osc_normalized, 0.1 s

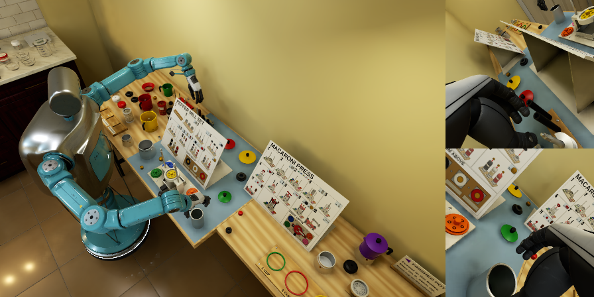R 653 -313 124, 0 -1 -100, 76 65 -1, 76, tips 15 1 124, 23 92 125, 7 92 125. L 615 331 212, -1 -1 -100, -65 76 0, 25, tips 15 -27 125, 24 -66 125, 6 -66 125. Base. Camera 771 -919 1199, 0 67 -75, 100 0 0

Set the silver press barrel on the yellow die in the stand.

[-0.003, -0.003, -0.020, 0.000, 0.000, 0.000, -0.58, 0.000, 0.000, 0.000, 0.000, 0.000, 0.000, 0.000, 0.000, 0.000, 0.000, 0.000, 0.000, 0.000, 0.000, 0.000, 0.49, 0.000, 0.000, 0.000, 0.000, 0.000, 0.000, 0.000, 0.000, 0.000, 0.000, 0.000, 0.000]
